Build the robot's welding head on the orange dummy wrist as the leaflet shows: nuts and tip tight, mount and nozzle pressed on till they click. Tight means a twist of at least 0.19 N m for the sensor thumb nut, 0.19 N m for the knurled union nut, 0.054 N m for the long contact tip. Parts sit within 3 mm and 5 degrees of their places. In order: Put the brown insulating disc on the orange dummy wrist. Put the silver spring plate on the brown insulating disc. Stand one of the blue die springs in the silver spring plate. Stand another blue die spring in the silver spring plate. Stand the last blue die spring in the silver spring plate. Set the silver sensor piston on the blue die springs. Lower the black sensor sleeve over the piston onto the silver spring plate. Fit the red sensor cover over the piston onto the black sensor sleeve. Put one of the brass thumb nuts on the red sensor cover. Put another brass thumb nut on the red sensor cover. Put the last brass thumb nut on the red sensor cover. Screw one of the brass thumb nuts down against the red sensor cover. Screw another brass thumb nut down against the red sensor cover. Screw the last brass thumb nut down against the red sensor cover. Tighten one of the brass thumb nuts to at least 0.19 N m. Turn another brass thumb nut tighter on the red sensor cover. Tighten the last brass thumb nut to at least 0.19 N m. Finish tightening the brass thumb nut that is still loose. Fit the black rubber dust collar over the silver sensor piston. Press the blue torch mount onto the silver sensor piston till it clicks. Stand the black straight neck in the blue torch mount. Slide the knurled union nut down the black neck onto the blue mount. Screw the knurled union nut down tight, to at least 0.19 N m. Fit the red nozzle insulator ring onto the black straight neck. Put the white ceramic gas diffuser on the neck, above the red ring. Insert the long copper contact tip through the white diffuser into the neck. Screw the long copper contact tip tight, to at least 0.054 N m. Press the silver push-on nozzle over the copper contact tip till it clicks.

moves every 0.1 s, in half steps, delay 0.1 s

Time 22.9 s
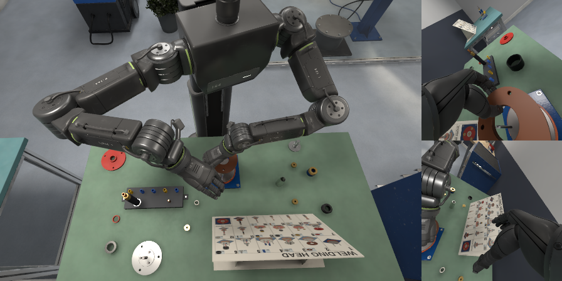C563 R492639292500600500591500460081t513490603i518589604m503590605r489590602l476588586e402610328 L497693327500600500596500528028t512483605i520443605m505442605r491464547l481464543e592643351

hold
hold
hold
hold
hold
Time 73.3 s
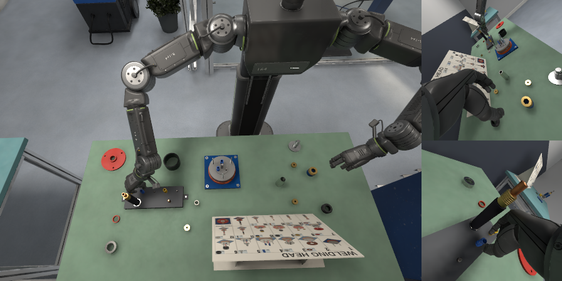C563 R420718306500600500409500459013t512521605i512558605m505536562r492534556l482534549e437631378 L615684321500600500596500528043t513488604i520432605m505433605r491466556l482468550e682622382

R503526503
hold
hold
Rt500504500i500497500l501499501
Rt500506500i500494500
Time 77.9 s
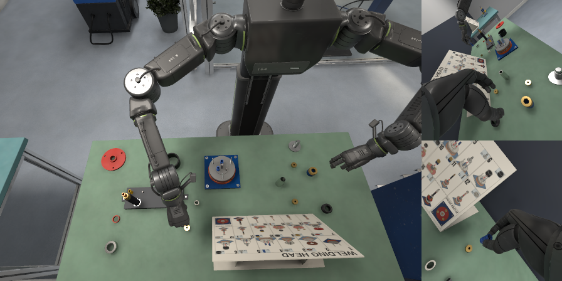C563 R475692274498600501536502407002t514529605i513550605m505538552r492535547l482535543e444626363 L615684321500600500596500528043t513488604i520432605m505433605r491466556l482468550e682622382

R584502588499404498500
R579504609500404497500
R575504623500404497500
R573504630502404499500e486502523
R573504633502404499500e489500518
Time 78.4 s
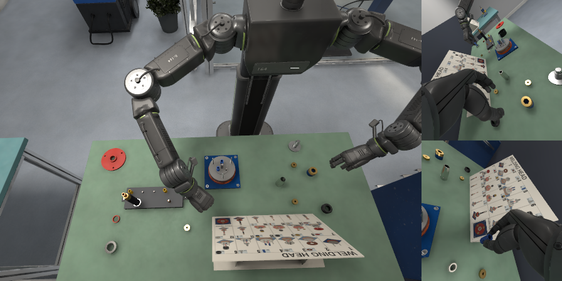C563 R492693290498600499585501447002t513529604i513550605m505538552r491536547l482535543e443628366 L615684321500600500596500528043t513488604i520432605m505433605r491466556l482468550e682622382

R572504636503404500500
R572504636504406499500
R570512633504408499500
R563522625504414499500
R546540593503436500500
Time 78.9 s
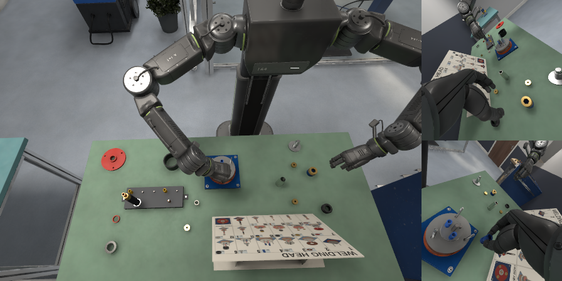C563 R506694316498600498600502509002t513529604i513550605m505538552r491536547l482535543e441629369 L615684321500600500596500528043t513488604i520432605m505433605r491466556l482468550e682622382

R527554556502462499500
R512546526
R504528510502494499500
hold
hold
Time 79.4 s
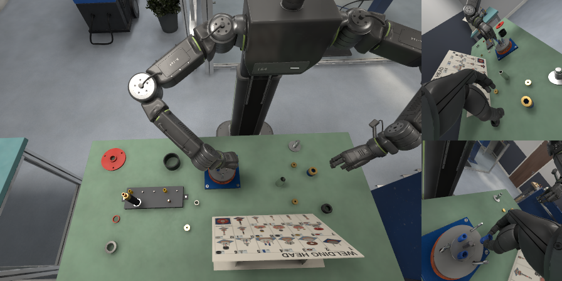C563 R512702327499600498593501536002t513529604i513550605m505538552r491536547l482535543e444633367 L615684321500600500596500528043t513488604i520432605m505433605r491466556l482468550e682622382

hold
R500500503
hold
R497504503502500496500
R494508502502500490500
R494518502504500489500e501506502
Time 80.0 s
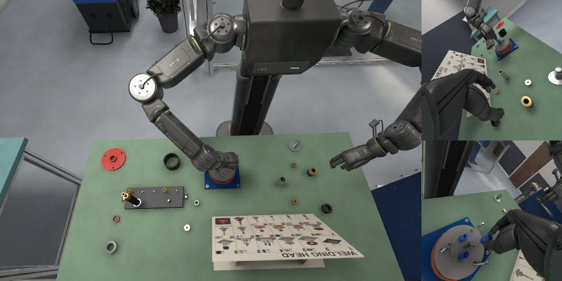C563 R512703327500600499593500536002t513529604i513550605m505538552r491536547l482535543e444634367 L615684321500600500596500528043t513488604i520432605m505433605r491466556l482468550e682622382

R496528501
R497536500500500494500
R498538501
R500534503
R500528503
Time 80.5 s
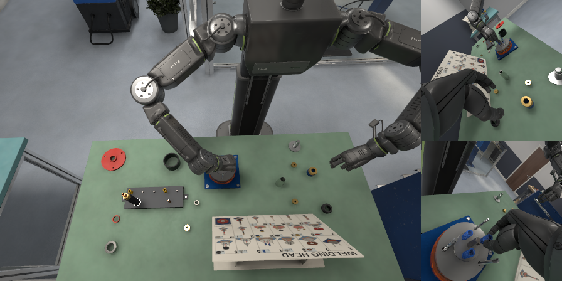C563 R512709327505600501593495536002t513529604i513550605m505538552r491536547l482535543e445636367 L615684321500600500596500528043t513488604i520432605m505433605r491466556l482468550e682622382

R500524503
R500520503
R498514501
hold
hold
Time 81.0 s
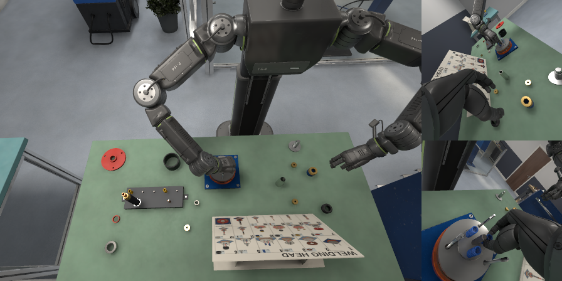C563 R511713327505600500593495536002t513529604i513550605m505538552r491536547l482535543e446638367 L615684321500600500596500528043t513488604i520432605m505433605r491466556l482468550e682622382

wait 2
Rt501506498i501494498
Rt501500500i500499500
Rt500499500i500501500
Rt500499500i500502500
Rt500498500i500502500
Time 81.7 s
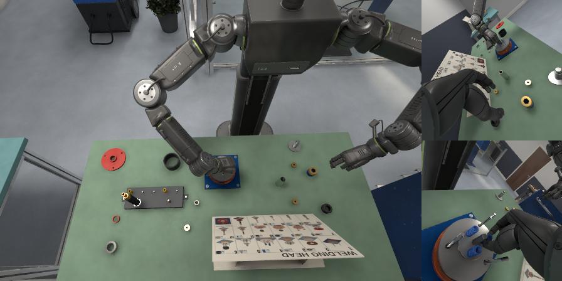C563 R511713327505600500593495536004t513528605i513551606m505538552r491536547l482535543e446639367 L615684321500600500596500528043t513488604i520432605m505433605r491466556l482468550e682622382

Rt500497500i500503500
Rt500495500i500504500m500499504r500500501l500500502
Rm500499503r500498505l500499503
Ri499502500m500500506r500499504l501498505
Rm500500505l500499503
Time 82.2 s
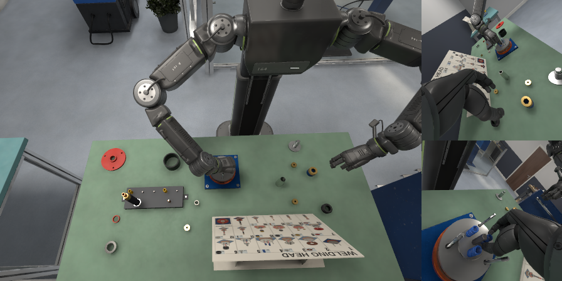C563 R511713327505600500593495536011t513523605i513556606m505537555r491535549l482534544e446639367 L615684321500600500596500528043t513488604i520432605m505433605r491466556l482468550e682622382

Rm500500502r500500502l500500503
Rm500500502l500500502
Rm500500502r500500502
Rr500500502
Rm500500502l501500501
hold
Rr500500501
hold
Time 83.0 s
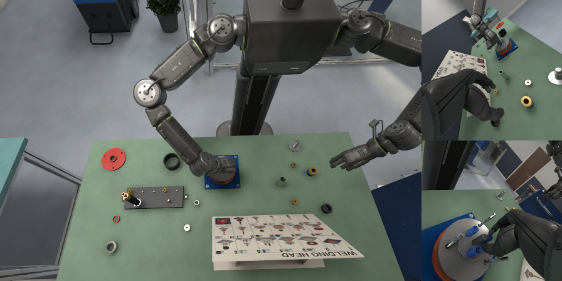C563 R511713327505600500593495536012t513522605i513556606m506536562r491534555l482533550e446639367 L615684321500600500596500528043t513488604i520432605m505433605r491466556l482468550e682622382

Rr500499501
R500488503
R498466501
R497448503
R496436501
R497444503
hold
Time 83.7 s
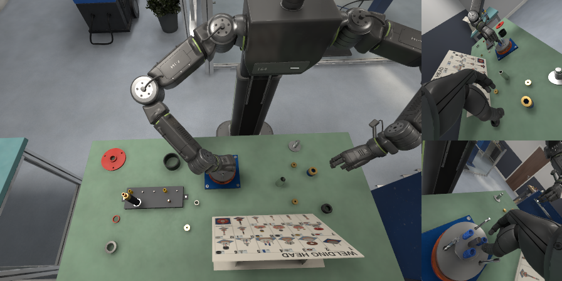C563 R511707327505600500593495536012t513522605i513556606m506536562r491533556l482533550e444636368 L615684321500600500596500528043t513488604i520432605m505433605r491466556l482468550e682622382

hold
hold
hold
hold
R500498503t500499500i500502500m500500501
Rt500492501i500510501m499500508
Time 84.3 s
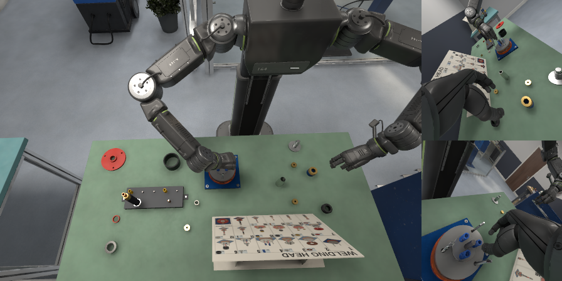C563 R511703327505600500593495536012t513522605i513557606m506536562r491533556l482533550e443634368 L615684321500600500596500528043t513488604i520432605m505433605r491466556l482468550e682622382

Rt500481501i503521501m498512529
Rt500473499i503526499m498533539
Rt500475498i505521498m499550532
Ri505513497m501537514
Rm502521502
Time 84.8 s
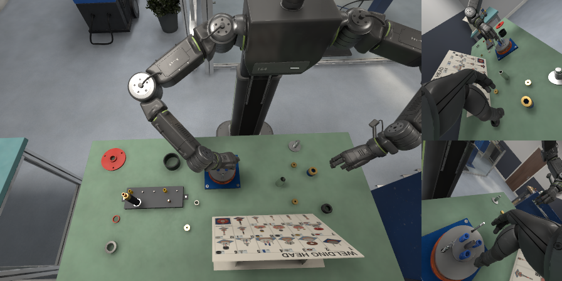C563 R511703327505600500593495536074t513493604i517586605m503575605r491533556l482533550e443634368 L615684321500600500596500528043t513488604i520432605m505433605r491466556l482468550e682622382

Rm502510499
Rm501506500
hold
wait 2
R501472502t500510501i500490501m500494500
R511450506t500516501i500484501m500488500e495476497
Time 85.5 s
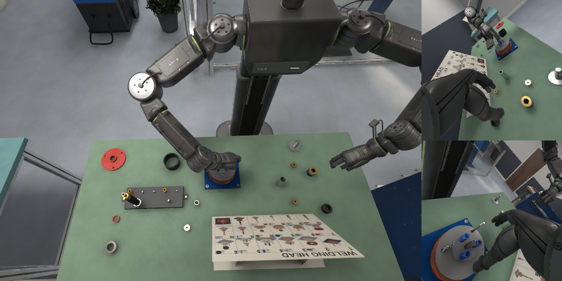C563 R511703327505600500593495536081t513490603i519590604m505590605r491533556l482533550e443634368 L615684321500600500596500528043t513488604i520432605m505433605r491466556l482468550e682622382

R551450522t500515501i500485501m500488500
R596470541500500503500t500512500i500487500m500488500
R633492556t500513500i500488500m500488500
R650506563500500503500t500507500i500495500m500488500
R655512566t500505500i500495500m500495500e573532429
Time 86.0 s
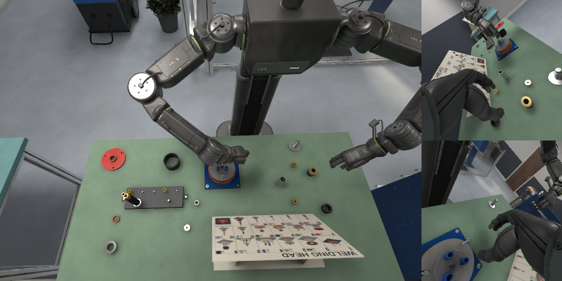C563 R523696332504600500593496536047t513510605i519568605m505572605r491533556l482533550e445633365 L615684321500600500596500528043t513488604i520432605m505433605r491466556l482468550e682622382

R660514568500500500500t500503500m500495500e588536424
R660514568500500500500i500498500m500499500e602540425
R661516570500500500500t500507499i500496500m500496499r500501498l500500499
R659516571500500500500t500501500i501500500m500499500r500501500l500500501
R660516568498500501500t500499500m500499500l500500501
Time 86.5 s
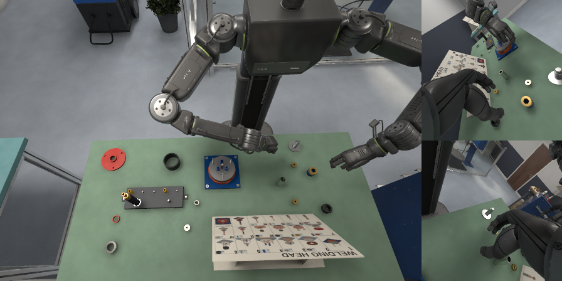C563 R554699344502600500593498536034t513517604i519562605m505564605r491534555l482533549e462640350 L615684321500600500596500528043t513488604i520432605m505433605r491466556l482468550e682622382

R660516568i500501500r500500501
R660516568498500501500m500499500
R651524565
R636536559500502500500
R596552544e601540510
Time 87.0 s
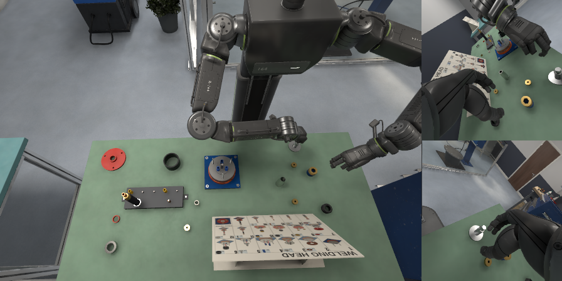C563 R585703356500600500593500537034t513516604i520562605m505563605r491534556l482533550e491650342 L615684321500600500596500528043t513488604i520432605m505433605r491466556l482468550e682622382

R552562526
R520550511499500498500
hold
hold
R498504501
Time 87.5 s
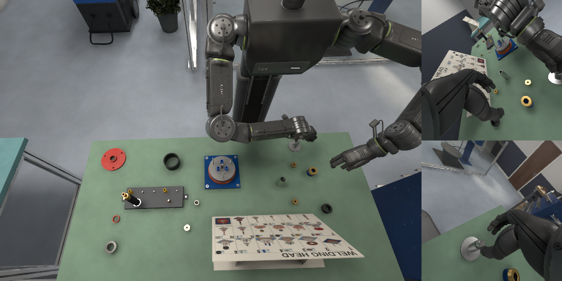C563 R597713362500600501593500536034t513516604i520562605m505562605r491534556l482533550e504656344 L615684321500600500596500528043t513488604i520432605m505433605r491466556l482468550e682622381

hold
hold
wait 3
R496498501
hold
hold
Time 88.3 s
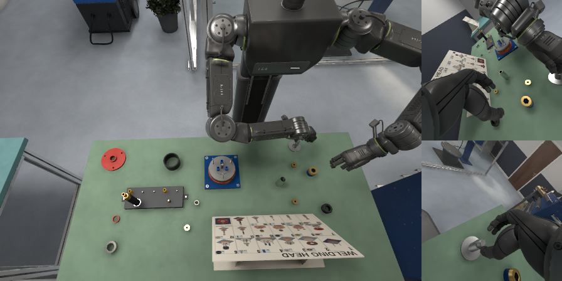C563 R597713362500600500593500536034t513516604i520562605m505562605r491534556l482533550e504657344 L615684321500600500596500528043t513488604i520432605m505433605r491466556l482468550e682622382

hold
hold
R497522500
R496544498
R496556501
R496552501
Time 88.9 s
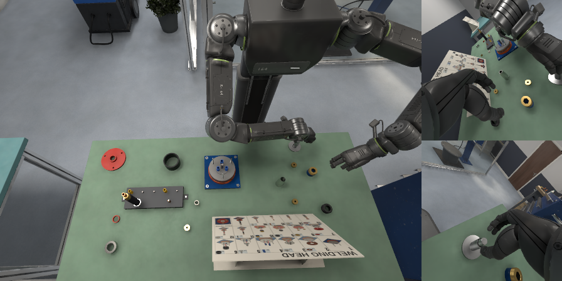C563 R597716361500600500593500536034t513516604i520562605m505562605r491534556l482533550e504658345 L615684321500600500596500528043t513488604i520432605m505433605r491466556l482468550e682622382

R496536501
hold
hold
Rt500503500i500498500m500498500
Rt500505500i500495500m500496500
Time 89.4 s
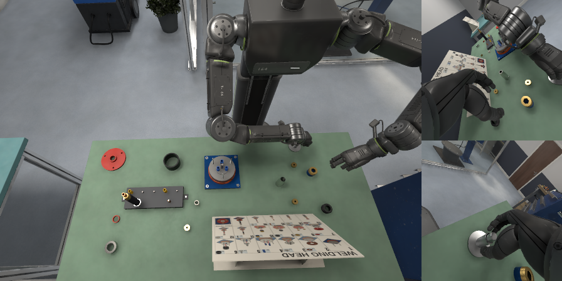C563 R597723361500600500593500536034t513516604i520562605m505562605r491534556l482533550e504661347 L615684321500600500596500528043t513488604i520432605m505433605r491466556l482468550e682622382

Rm500496500
Rt500504500i500495500m500496500
Rt500504500i500495500m500496500
Rt500504500i500495500m500496500
Rt500504500i500495500m500496500
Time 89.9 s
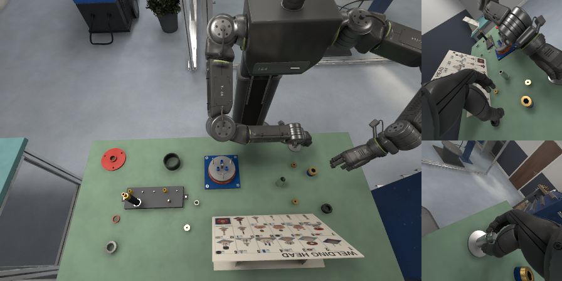C563 R597723361500600500593500536022t513522604i520556605m505557605r491534556l482533550e504661347 L615684321500600500596500528043t513488604i520432605m505433605r491466556l482468550e682622382

Rt500499500i501500500m500495500
Rt500499500m500495500
Rt500505499i499496499m500499499
R498500501t501514496i499493498m500497498r500500498l500500498
Rt501515496
Rt501515496i499493498m500495498r500500497l501500498
Rt501515496i498492498m499494498l501500498
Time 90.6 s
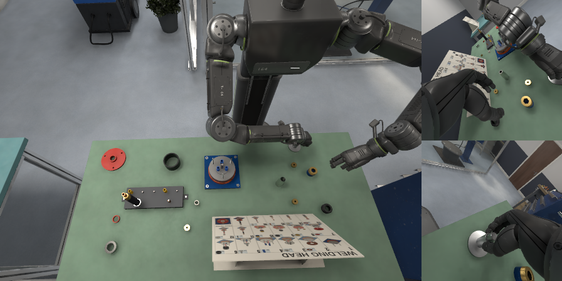C563 R597723361500600500593500536016t513525604i520553605m506553605r491534554l482533549e504661347 L615684321500600500596500528043t513488604i520432605m505433605r491466556l482468550e682622382

Rr500500498
Rt502515495r500500498l500500498
Rt502516495m500494497r500500498l500500498
Rr500500498
Ri499491497r500500498l500500498
R498496501t502517494m500493497r500500498
R500482503r500501498l500501498
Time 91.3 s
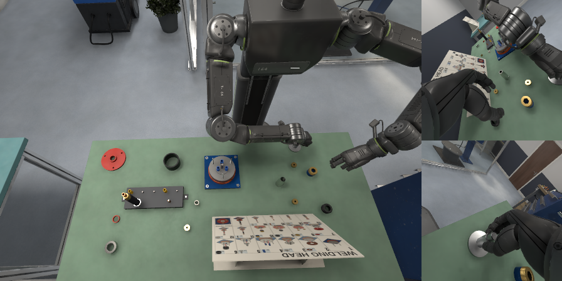C563 R597723361500600500593500536015t512525604i520552605m505553605r492534550l482533545e504661347 L615684321500600500596500528043t513488604i520432605m505433605r491466556l482468550e682622382

R498464501t502518494i498491497
R498442501t502519494i498490497m500492497r500501499
R489430499t502520492i498489496r500501499l500501499
R455428488
R415432473498498501500t502520493m499491496
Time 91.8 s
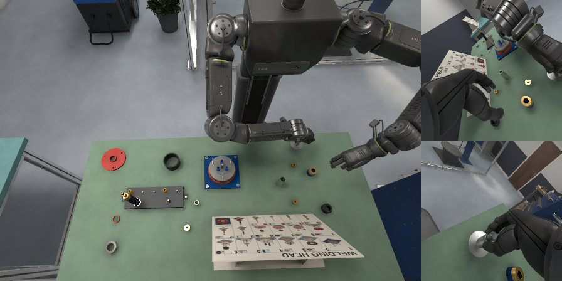C563 R596715361500600500593500536014t512526604i520552606m505553605r492535548l482535543e503658345 L615684321500600500596500528043t513488604i520432605m505433605r491466556l482468550e682622382

R381440460
R362448453500496500500
R355452451500496500500e363436510
R352454451500494500500e365432521
R352456451
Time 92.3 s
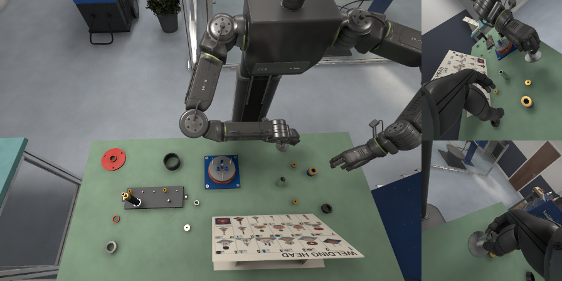C563 R573704352500600499593500538014t512526604i520552605m504553605r492535547l482535543e482648343 L615684321500600500596500528043t513488604i520432605m505433605r491466556l482468550e682622382

R351456450501496502500
R349458448501496502500
R349456448501496502500
R349458448501494502500
R349456448
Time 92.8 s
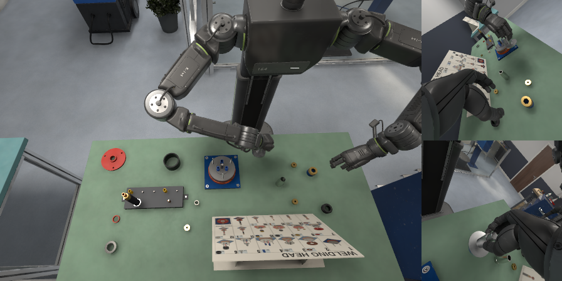C563 R543696342500600499591500541014t512526604i520552605m504553605r492535547l482535543e457636353 L615684321500600500596500528043t513488604i520432605m505433605r491466556l482468550e682622382

R349458448500496500500
R352460451500496500500e440452562
R364478456500496500500
R385502462
R421530473
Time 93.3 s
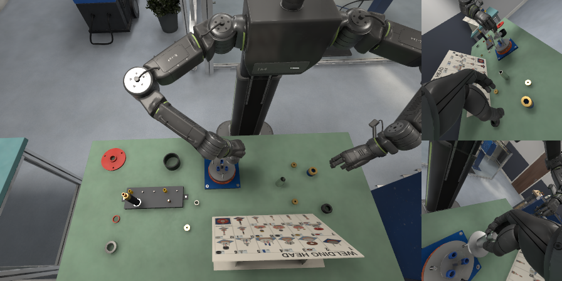C563 R515689332501600499590500543014t512526604i520552605m504553605r492535547l482535543e442627367 L615684321500600500596500528043t513488604i520432605m505433605r491466556l482468550e682622382

R456546485501498502500
R480540496
hold
R498508501498500501500
hold
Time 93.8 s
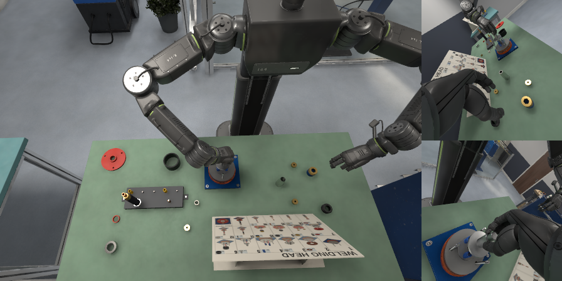C563 R507696330500600500590500544014t512526604i520552605m504553605r492535547l482535543e441629369 L615684321500600500596500528043t513488604i520432605m505433605r491466556l482468550e682622382

hold
R500498503
hold
R498504501502500496500
R496510501506500492500
R496516501t504519493i498489496r500501499
R497518503505500493500
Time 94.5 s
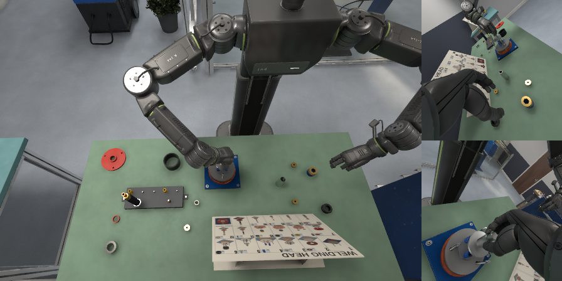C563 R507697330502600500590498544014t512526604i520552605m504553605r492535547l482535543e441629369 L615684321500600500596500528043t513488604i520432605m505433605r491466556l482468550e682622382

R498518501
R500516503
R500512503
hold
hold
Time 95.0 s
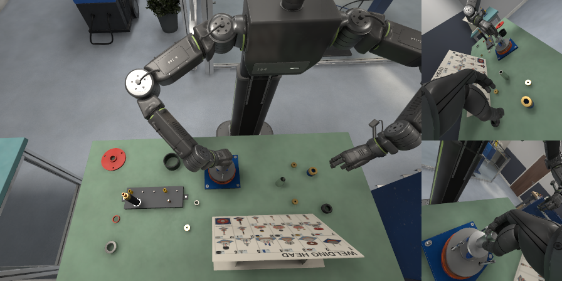C563 R507701330504600503590495544014t513526604i521552605m504552605r492536547l482535542e442631369 L615684321500600500596500528043t513488604i520432605m505433605r491466556l482468550e682622382

hold
hold
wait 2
R503496503t501519493i497488495m501492496
hold
hold
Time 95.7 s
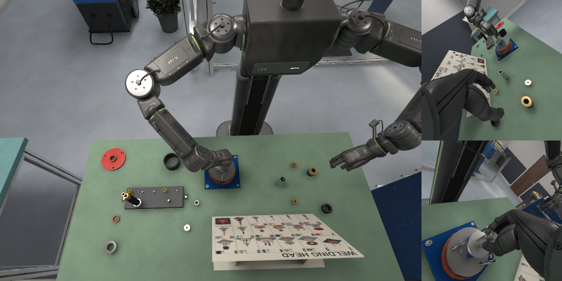C563 R507701330504600503590495544014t513525604i520552605m505553605r492536547l482535542e442631369 L615684321500600500596500528043t513488604i520432605m505433605r491466556l482468550e682622382

hold
R501500502
R501504502
Rt503520493i499489496m499492497
hold
hold
